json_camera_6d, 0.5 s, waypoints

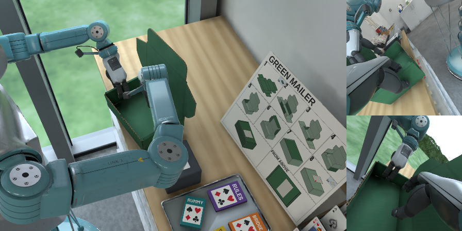R -85 -67 1306, 2 59 80, -23 -78 58, 61, tips 15 9 125, 21 84 125, 4 87 125. L -188 -80 1391, 4 65 76, -58 -61 55, 4, tips 16 -44 122, 22 -62 124, 4 -63 123. Base. Camera 1908, -1 -62 -79
{"right": {"position": [-0.085, -0.067, 1.306], "rotation": [-0.972, 0.200, -0.120, -0.232, -0.780, 0.581], "gripper": 0.061, "thumb": [0.015, 0.009, 0.125], "index": [0.021, 0.084, 0.125], "middle": [0.004, 0.087, 0.125]}, "left": {"position": [-0.188, -0.080, 1.391], "rotation": [-0.816, 0.460, -0.350, -0.577, -0.607, 0.546], "gripper": 0.004, "thumb": [0.016, -0.044, 0.122], "index": [0.022, -0.062, 0.124], "middle": [0.004, -0.063, 0.123]}, "base": [0.000, 0.000, 0.000]}

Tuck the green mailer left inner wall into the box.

{"right": {"position": [-0.134, -0.144, 1.351], "rotation": [-0.834, 0.474, -0.283, -0.552, -0.697, 0.458], "gripper": 0.041, "thumb": [0.015, 0.016, 0.125], "index": [0.021, 0.072, 0.125], "middle": [0.004, 0.074, 0.125]}, "left": {"position": [-0.188, -0.078, 1.393], "rotation": [-0.816, 0.460, -0.350, -0.576, -0.608, 0.546], "gripper": 0.000, "thumb": [0.019, -0.068, 0.110], "index": [0.021, -0.046, 0.118], "middle": [0.004, -0.056, 0.120]}, "base": [0.000, 0.000, 0.000]}
